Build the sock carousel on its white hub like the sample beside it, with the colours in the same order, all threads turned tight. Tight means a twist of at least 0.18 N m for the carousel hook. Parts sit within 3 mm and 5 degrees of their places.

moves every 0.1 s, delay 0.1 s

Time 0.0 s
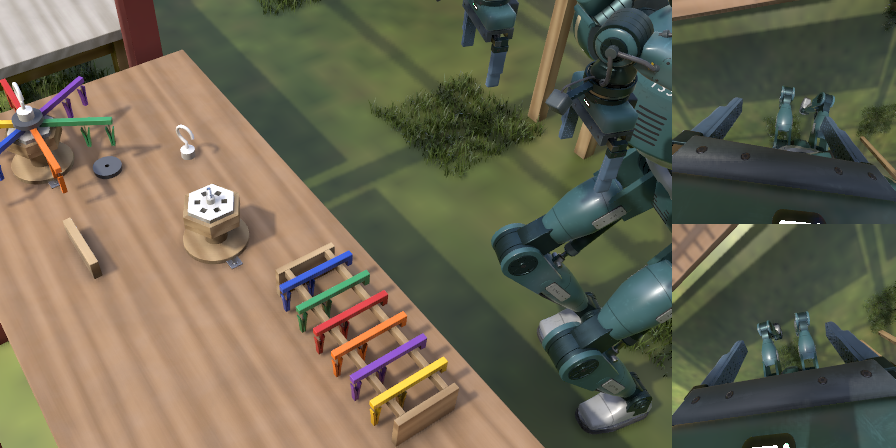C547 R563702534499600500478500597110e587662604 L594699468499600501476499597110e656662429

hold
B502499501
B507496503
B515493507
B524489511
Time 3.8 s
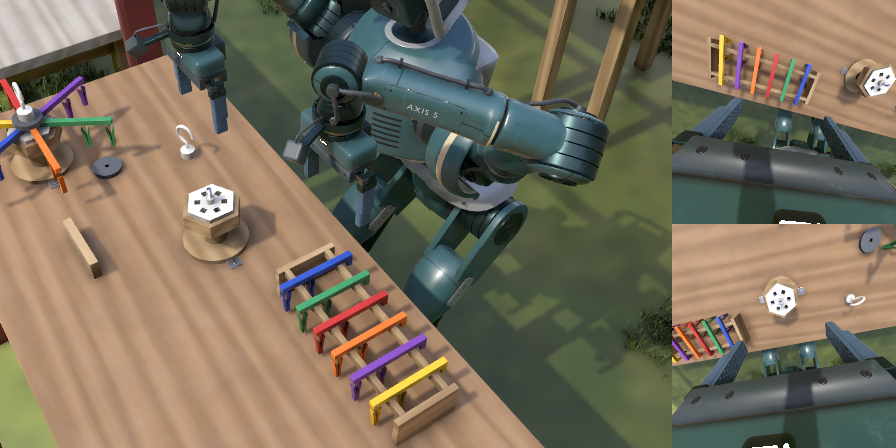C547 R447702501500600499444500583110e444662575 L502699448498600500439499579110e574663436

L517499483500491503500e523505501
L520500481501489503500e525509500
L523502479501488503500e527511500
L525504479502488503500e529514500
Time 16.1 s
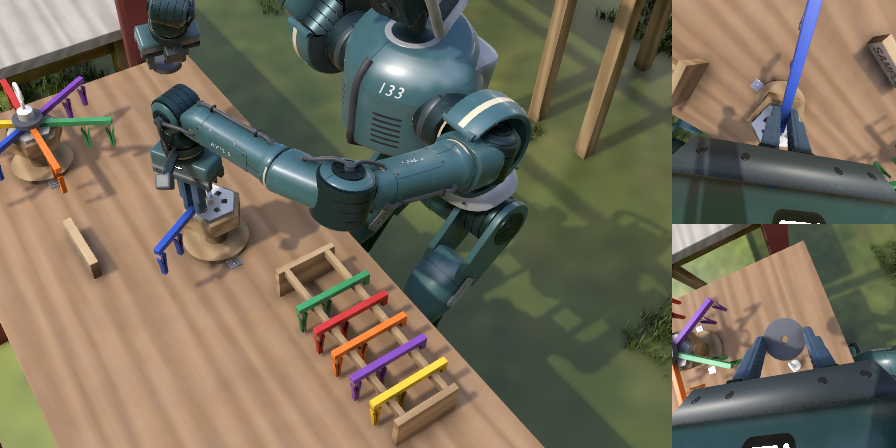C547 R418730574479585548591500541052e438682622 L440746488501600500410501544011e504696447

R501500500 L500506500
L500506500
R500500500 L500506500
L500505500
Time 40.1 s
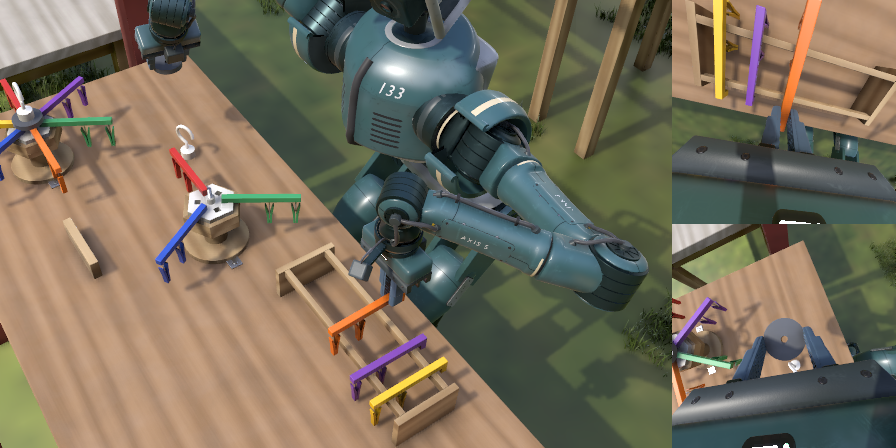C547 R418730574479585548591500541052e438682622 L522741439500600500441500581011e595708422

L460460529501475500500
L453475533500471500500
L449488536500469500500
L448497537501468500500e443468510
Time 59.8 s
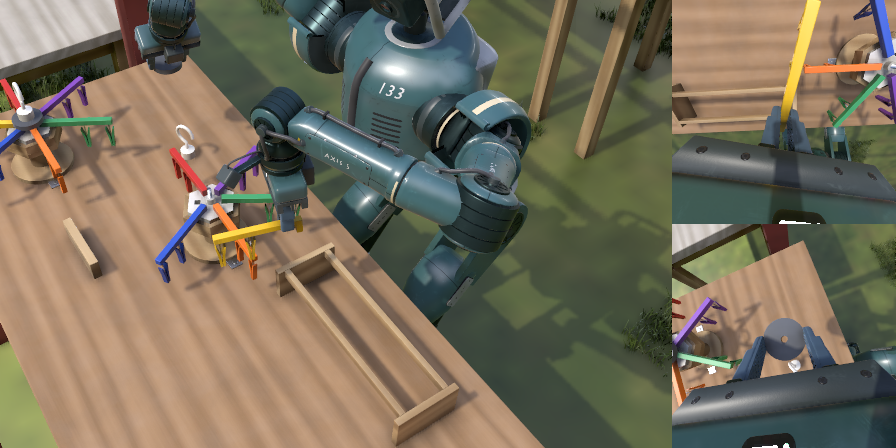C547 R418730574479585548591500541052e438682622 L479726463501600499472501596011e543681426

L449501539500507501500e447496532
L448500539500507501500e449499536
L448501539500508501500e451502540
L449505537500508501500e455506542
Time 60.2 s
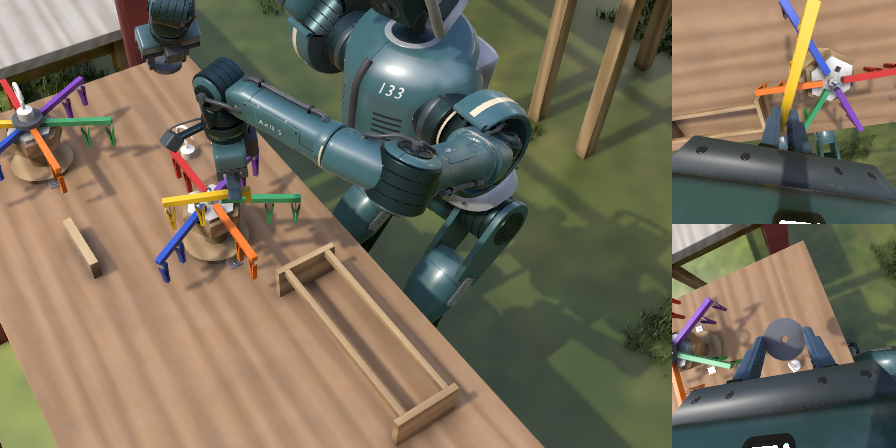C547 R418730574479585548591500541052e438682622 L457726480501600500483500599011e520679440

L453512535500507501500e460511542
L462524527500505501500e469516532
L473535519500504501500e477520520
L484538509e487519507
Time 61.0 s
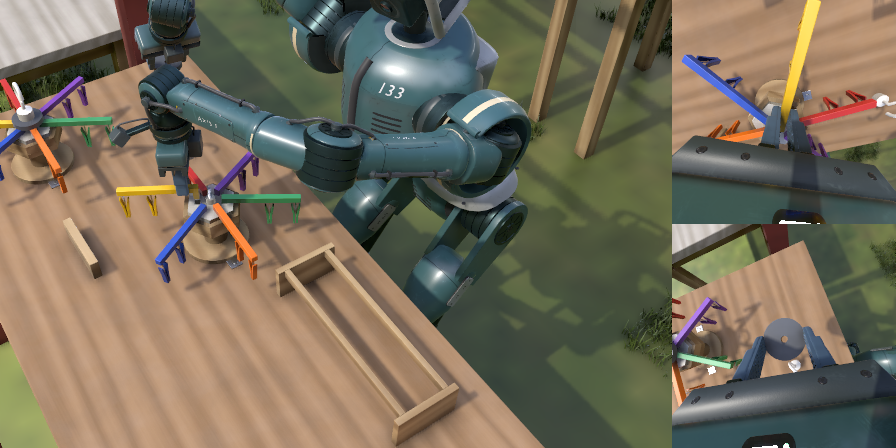C547 R418730574479585548591500541052e438682622 L434745498500600500495501600011e499689459

hold
hold
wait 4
L500501500
L499502500
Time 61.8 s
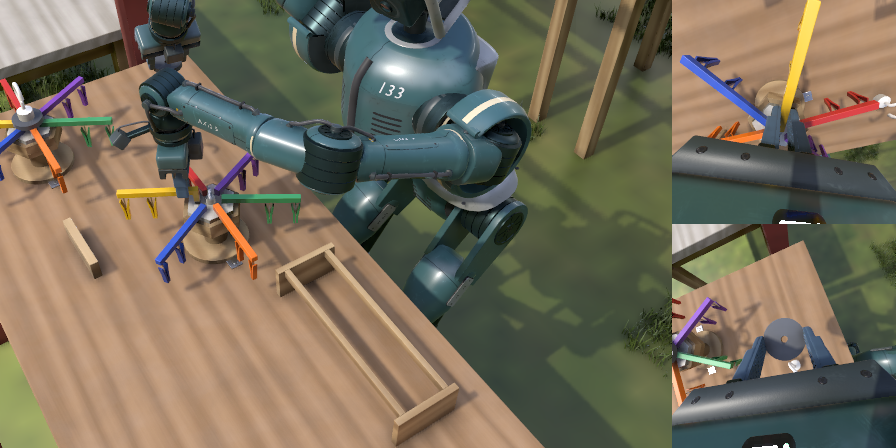C547 R418730574479585548591500541052e438682622 L434745498500600500495500600011e499690459

L499504500
L500505500
L500506500
L500506500
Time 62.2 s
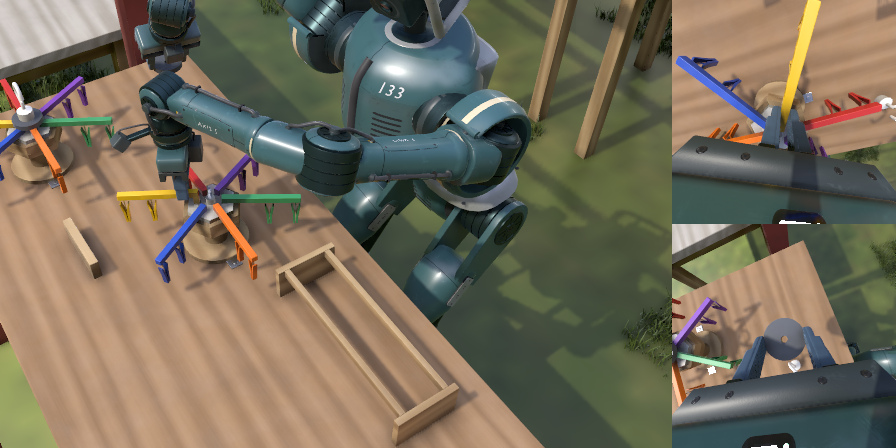C547 R418730574479585548591500541052e438682622 L434747498500600500495500600011e499690458

L500506500
L500506500
L500506500
L500506500
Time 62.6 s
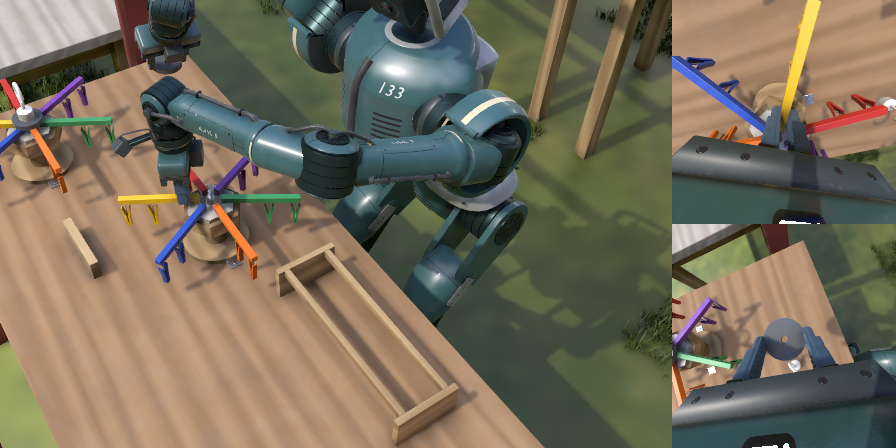C547 R418730574479585548591500541052e438682622 L434750498500600500495500600011e498692458

L500505500501500500511
L500503500
hold
hold
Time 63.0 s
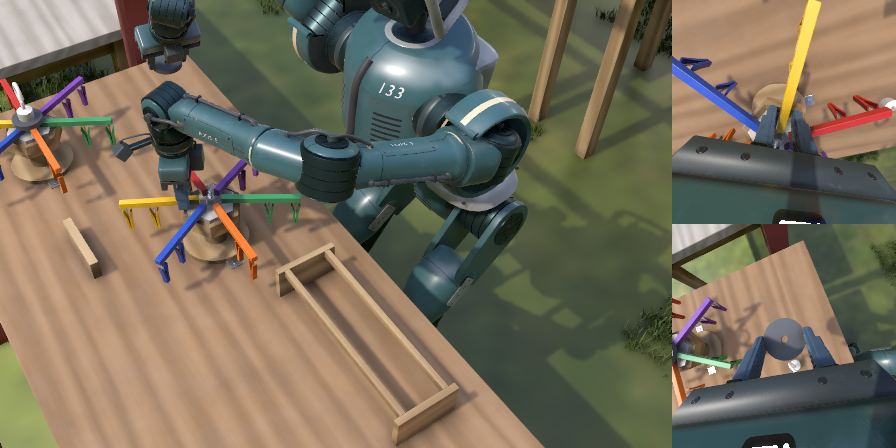C547 R418730574479585548591500541052e438682622 L434752498500600500495500600022e498693457

L500500500
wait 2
R501500498 L501495499
R503500493500499500500 L504488497
R507500482500496500500 L514473490e513481490
R511500470500494500500 L525461483e523475481
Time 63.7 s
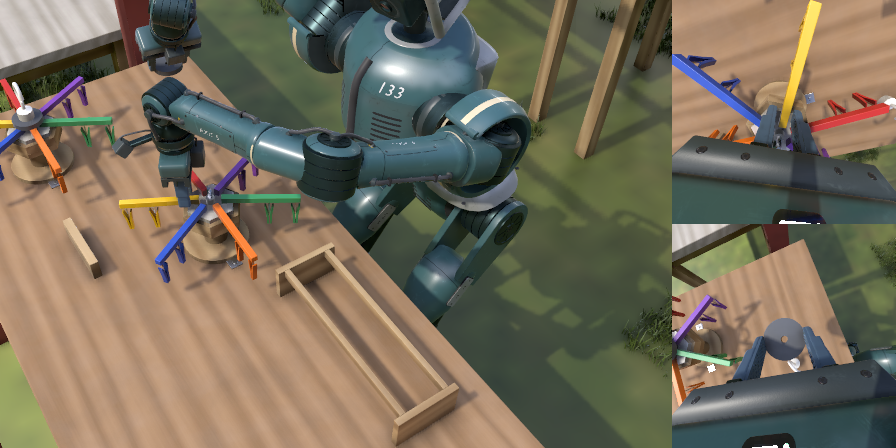C547 R419730572478585547591500542052e438681621 L435748497500600500495500600022e499692457

R516499458500492500500 L538459473e534476469
R519500449500490500500 L548468467e542482461
R521500444500489500500e501476445 L553482463e548489458
R522501443500489499500e508474443 L555493461
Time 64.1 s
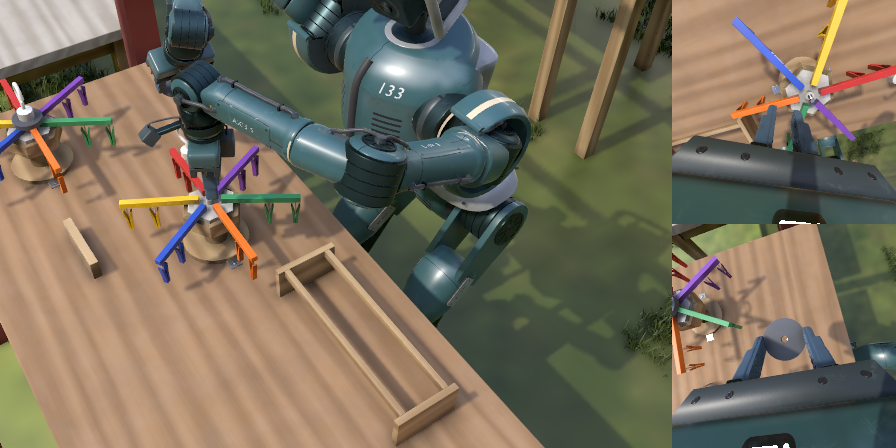C547 R425730553472585545585500553052e436674605 L452733485500600500495500600022e513682445

R521501443499490499500e510480444 L556499461
R521500442499489500500e509489445 L556500461
R521500442499489500500e510496446 L555501462
R521501443500489500500e512500447 L555502461
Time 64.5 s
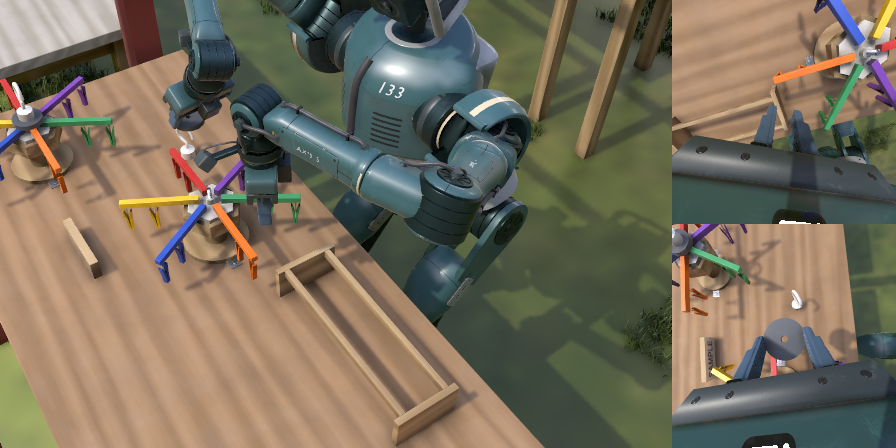C547 R434730528465585539575500566052e439666581 L475732468500600500495500600022e536682428

R520504445500490500500e513504450 L554501462
R519509449499490500500e514507453 L552501464
R515517460499492500500 L543501470
R510522471499494500500 L532501478
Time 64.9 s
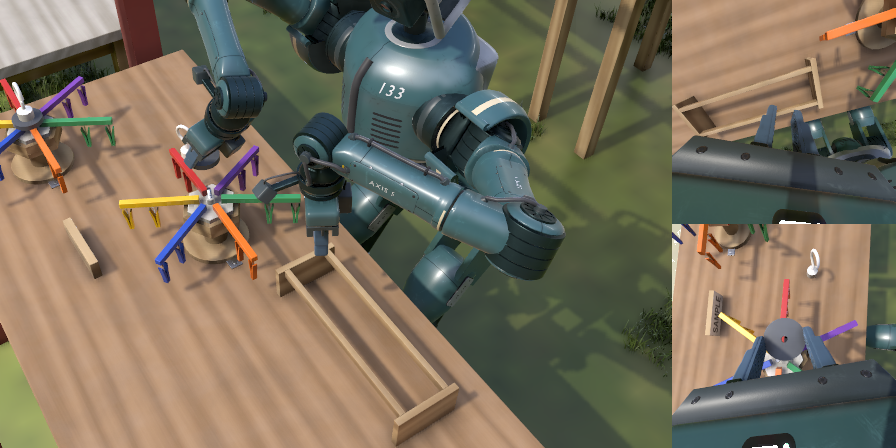C547 R443733505460585534565500576052e445667559 L498732453500600501495499600022e562689420

R505517485 L518501487
R501508494 L508500494
R500502499500500500500 L502500498499500500500
R500501500
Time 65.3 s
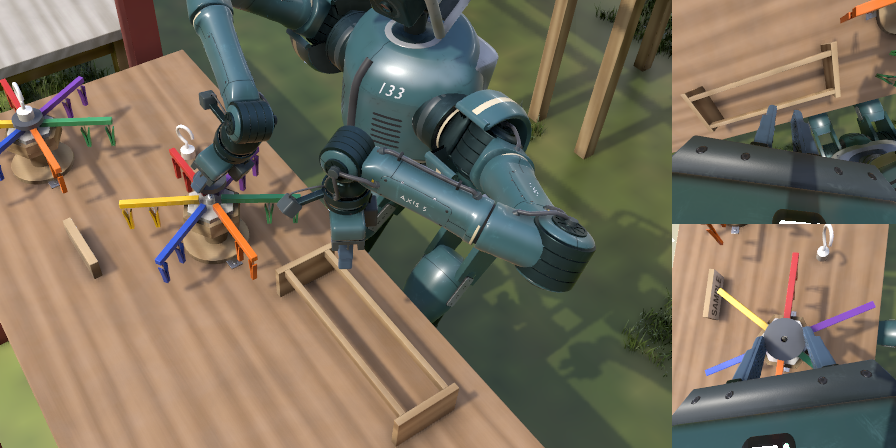C547 R445739499459585532562500579052e447671551 L504732448500600500495500600022e572694419

hold
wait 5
R499500499
R497501498
R496502496
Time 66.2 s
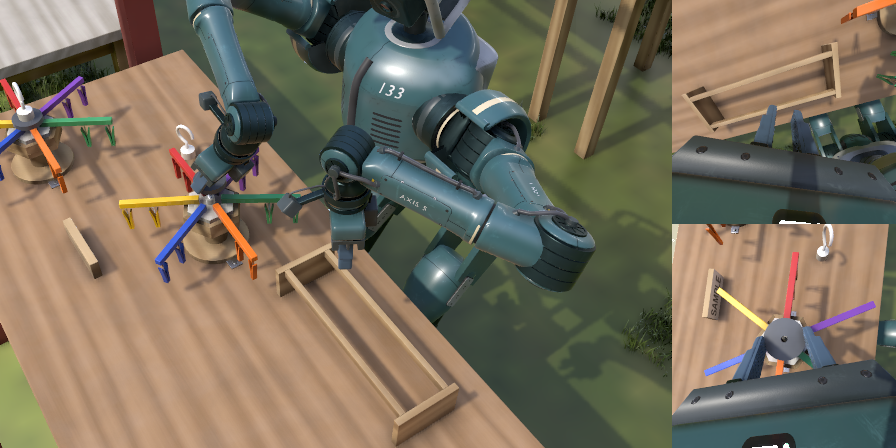C547 R445739499459585532562500579052e447671551 L504732448500600500495500600022e572694419

R498503497
R499504499
R500506500
R500506500
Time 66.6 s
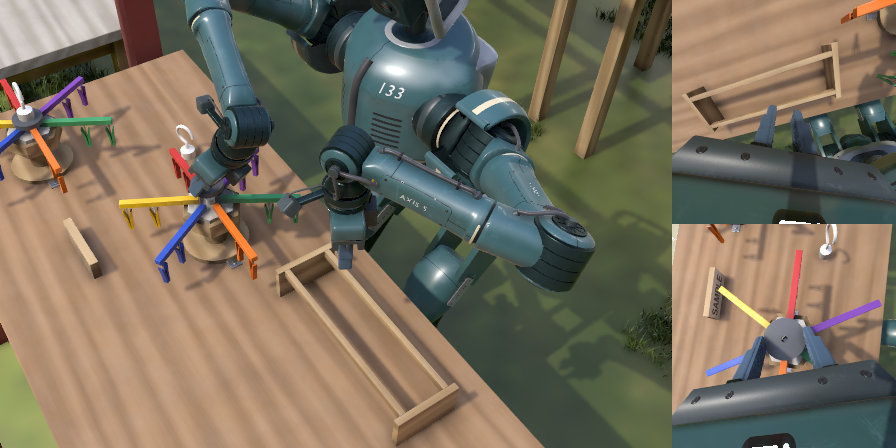C547 R444740498459585532562500579052e446672550 L504732448500600500495500600022e572694419

R500506500
R500508500 L500500500
R500500500
hold
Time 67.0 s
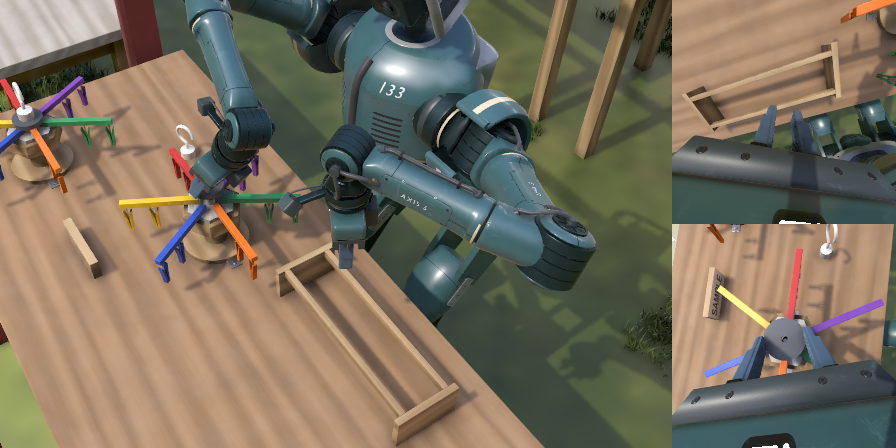C547 R444741498458585533562501578052e446673549 L505732448500600500495500600022e572693419

hold
hold
hold
hold
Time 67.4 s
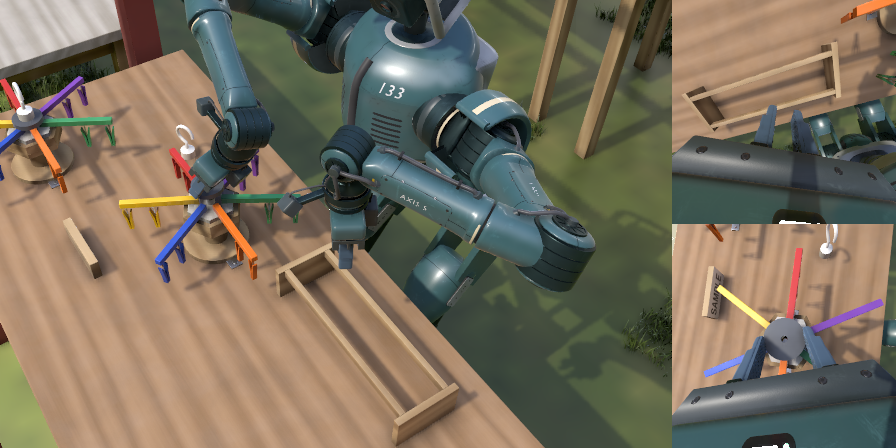C547 R444741498459585532562500579052e446673550 L504732448500600500495500600022e572694419

hold
R500499500
hold
R501499499
hold
R501502499
R501504500
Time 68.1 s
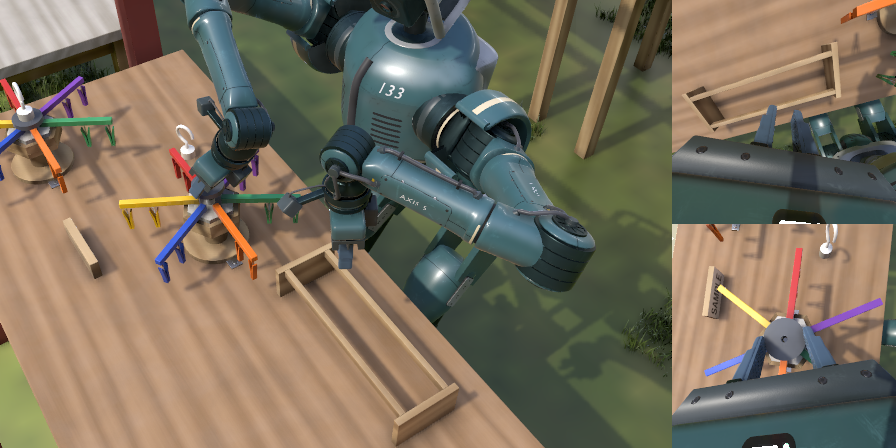C547 R444741498459585532562500579052e446673549 L504732448500600500495500600022e572693419

R500506500
R500506500
R500506500
R500506500
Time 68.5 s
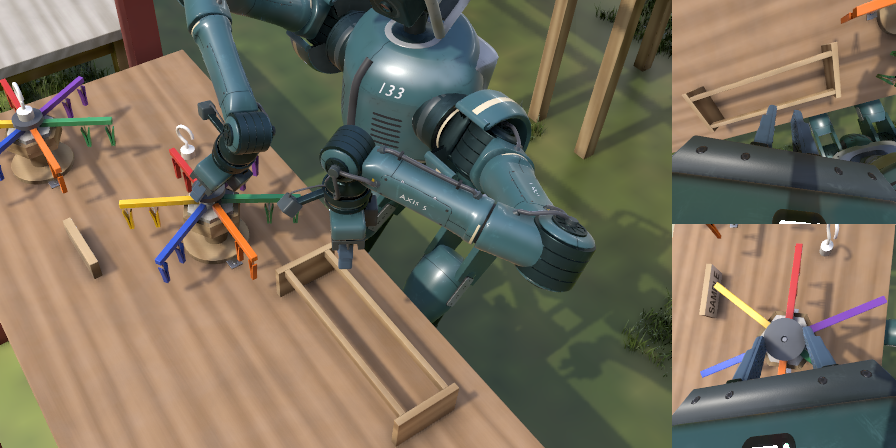C547 R444743498459585532562500579052e446673549 L504732448500600500495500600022e572693419

R500506500
R500506500
R501506500500500500516
R501504500
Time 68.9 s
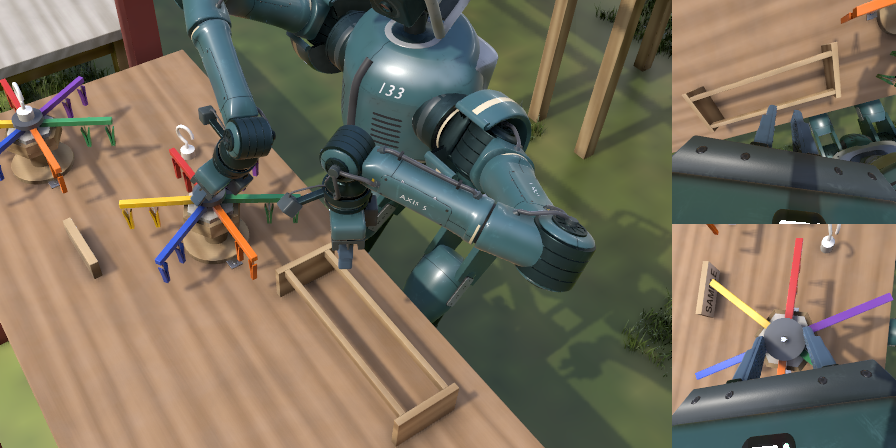C547 R444746498459585532562500578053e446675548 L504732448500600500495500600022e572693419

hold
hold
hold
hold
R500495500497500496500
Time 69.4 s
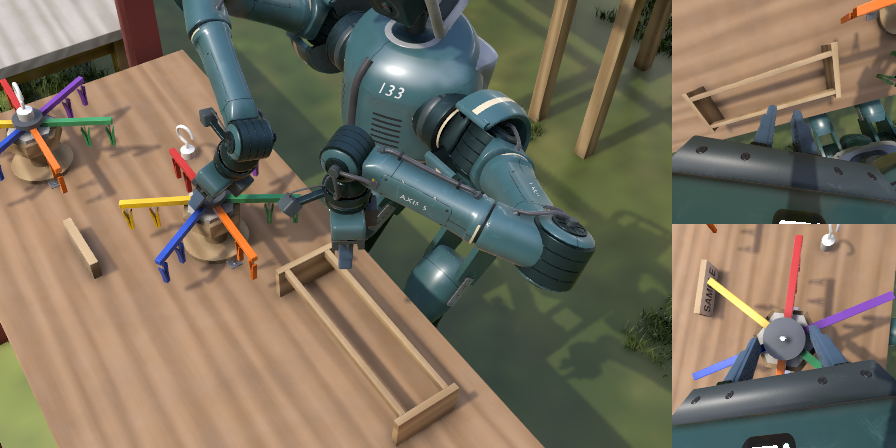C547 R444746498459585532562500579068e446675548 L504732448500600500495500600022e572693419

R500489501494500492500
R498484507493500491500
R495483516493500491500
R490488531493500491500
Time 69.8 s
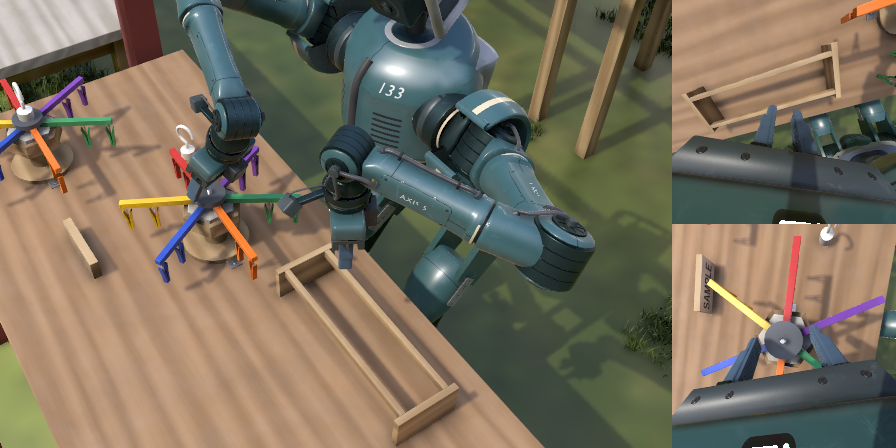C547 R444742500468591525562500579068e442674554 L504732448500600500495500600022e572693419

R485496544493500491464
R481500553493500491500e480506571
R479501556493500491500e486511577
R479501558494500491500e492519578
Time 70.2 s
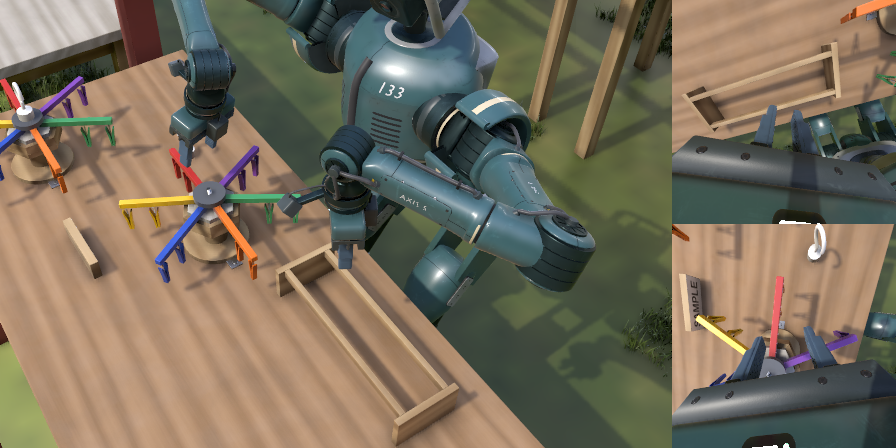C547 R437740519480597515562500579050e433674580 L504732448500600500495500600022e572693419

R479503558494500491500e498527577
R480510556494500491500e504532573
R481518553494500491500
R484526543495501493500
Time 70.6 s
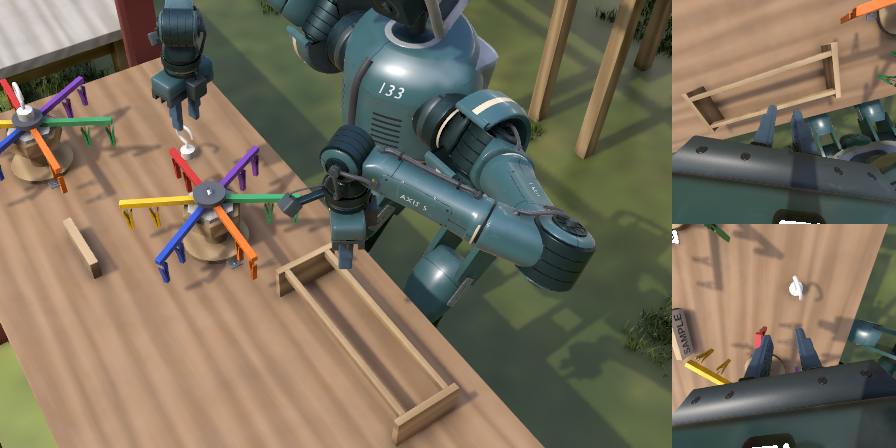C547 R429743543494600505561500579032e432685613 L504732448500600500495500600022e572694419

R488529532497501495500
R493521518499500497500
R497510508500500499500
R499503502
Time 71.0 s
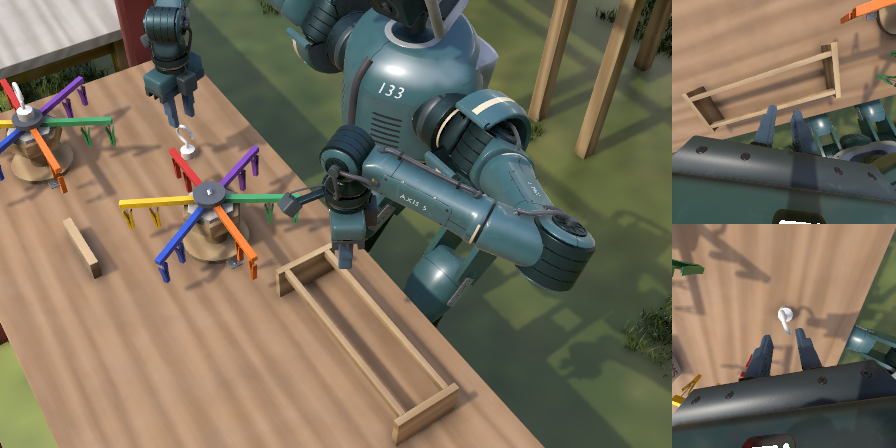C547 R425753555501600500561500579032e436698629 L504732448500600500495500600022e572694419

hold
hold
hold
hold
R500502500500496500500
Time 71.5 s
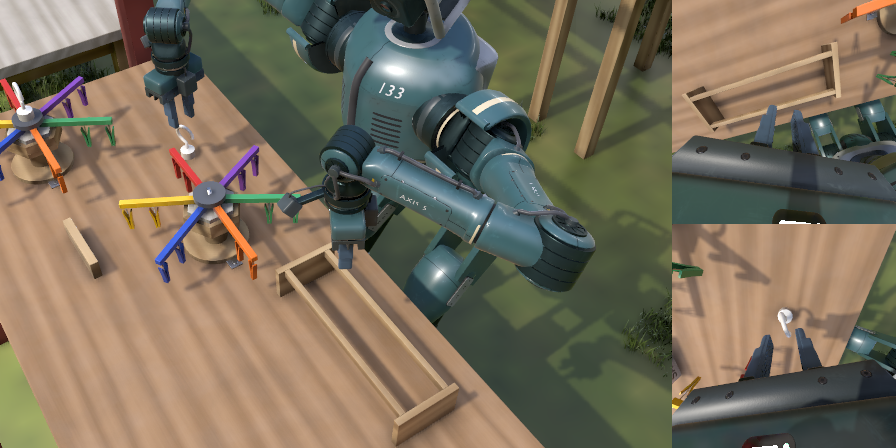C547 R424753555500600500562500579032e436699630 L504732448500600500495500600022e572693419

R500505501500492500500
R500512502500490500500
R500519502499491500500
R500525501499495500500
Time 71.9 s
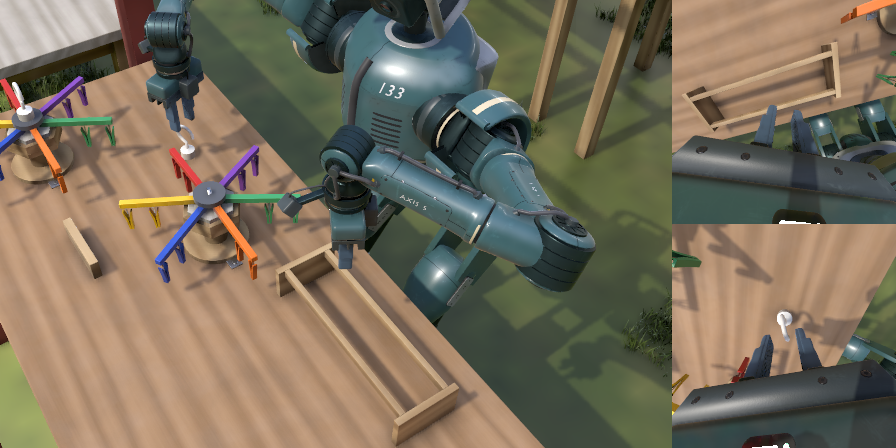C547 R424757556500600500552500585032e436700630 L504732448500600500495500600022e572693419

R500528500e498505498
R500524500e498502497
R500518500500500500488
R500511500
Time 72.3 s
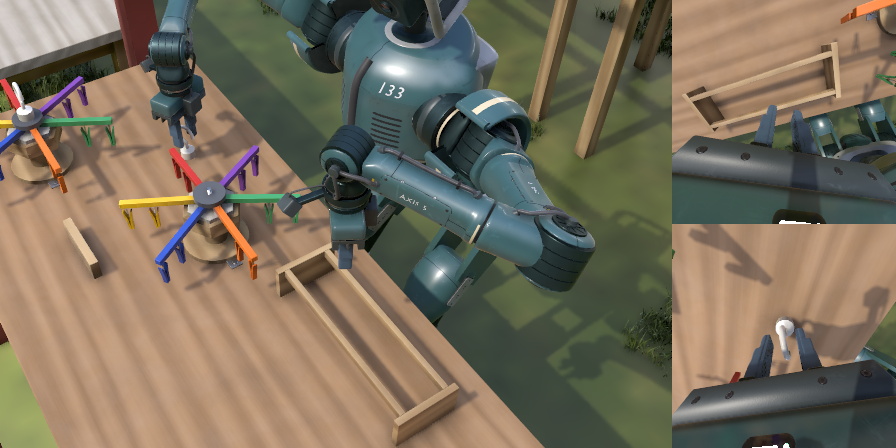C547 R424767556500600500550500587032e436702630 L504732448500600500495500600022e572693419

hold
R500501500
R500500500500500500480
hold
